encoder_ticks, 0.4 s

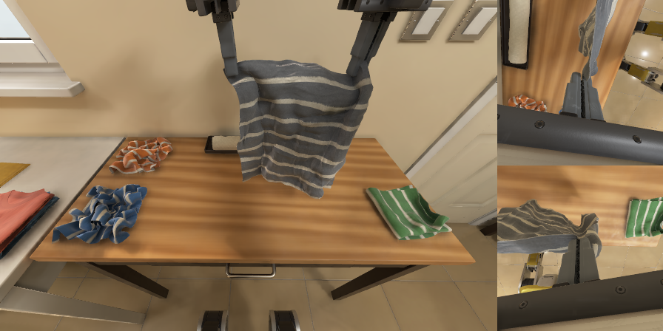R joints 142 31 -125 83 -47 93 26, 450 -186 1163, -1 1 -100, 24 -97 -1, 2. L joints 125 15 -98 73 -55 96 -31, 451 29 1163, -1 -10 -99, -100 0 1, 2. Torso joints 385. Base. Head 0 46. Camera 121 0 1260, 70 0 -72, 0 -100 0
3666,2395,624,2992,1518,3111,2342,2,3468,2220,934,2875,1426,3146,1696,2,385,0,0,2048,2048,2569

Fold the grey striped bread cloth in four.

3666,2395,623,2992,1517,3112,2343,2,3468,2221,934,2875,1425,3147,1696,0,385,0,0,2048,2047,2569
